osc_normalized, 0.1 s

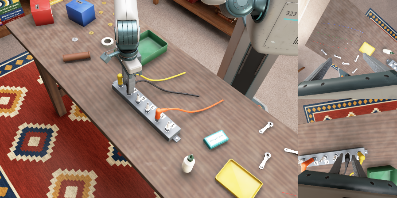R 303 -625 79, 0 0 -100, -88 -48 0, 36. L 682 -40 301, 0 0 -100, 0 -100 0, 128. Camera 947 -556 861, -60 1 -80, -4 100 5

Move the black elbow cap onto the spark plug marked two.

[-0.003, 0.002, 0.099, 0.000, 0.000, 0.000, 0.44, -0.001, 0.002, 0.001, 0.000, 0.000, 0.000, -1.00]
